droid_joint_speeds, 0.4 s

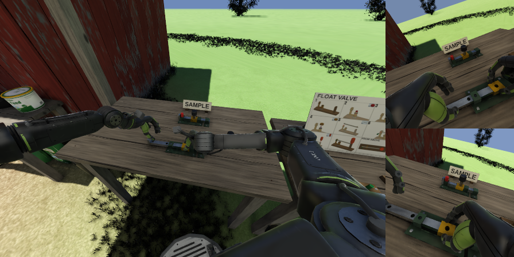R joints 64 45 -83 118 -155 78 -63, 505 -127 33, 22 36 -91, 86 -51 1, 24, tips 15 25 124, 23 65 126, 7 65 126, -10 43 56, -22 42 51. L joints 97 26 -112 81 102 -30 28, 575 10 87, -16 -31 -94, -88 48 -1, 34, tips 15 -22 124, 24 -72 125, 6 -72 126, -10 -41 66, -21 -39 59. Torso joints 412. Base. Head -18 43. Camera 102 -27 536, 69 -23 -68, -31 -95 0

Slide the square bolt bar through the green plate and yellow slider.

[0.00, 0.00, 0.00, 0.00, 0.00, 0.00, 0.00, 0.90, 0.000, 0.000, 0.000, 0.000, 0.000, 0.000, 0.000, 0.000, 0.000, 0.000, 0.000, 0.000, 0.000, 0.000, 0.000, -0.78, 0.20, 1.00, -0.94, 1.11, -0.77, -1.52, 0.64, 0.000, 0.000, 0.000, 0.000, 0.000, 0.000, 0.000, 0.000, 0.000, 0.000, 0.000, 0.000, 0.000, 0.000, 0.000, 0.000, 0.000, 0.000, 0.000, 0.00, 0.00]
